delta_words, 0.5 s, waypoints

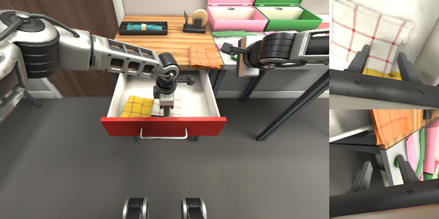R 251 315 466, -1 67 74, -1 -74 67, 51. L 7 459 370, 1 100 10, 1 10 -100, 56. Base. Head 0 52. Camera 1172, 0 79 62, 100 0 0

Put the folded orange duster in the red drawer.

R right 0 L left 1 up 5 near 8 tipnear 2 B500500500
